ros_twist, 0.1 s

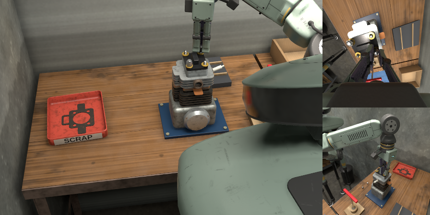R 743 -51 247, 0 0 -100, 91 -41 0, 13. Base. Camera -133 288 846, 73 -19 -66, -26 -97 -2

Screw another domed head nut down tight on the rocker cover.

twist: {linear: {x: 0.000, y: 0.000, z: 0.000}, angular: {x: 0.01, y: 0.01, z: 0.04}}
gripper: {position: 0.008}
cmd_vel: {linear: {x: 0.000, y: 0.000}, angular: {z: 0.00}}
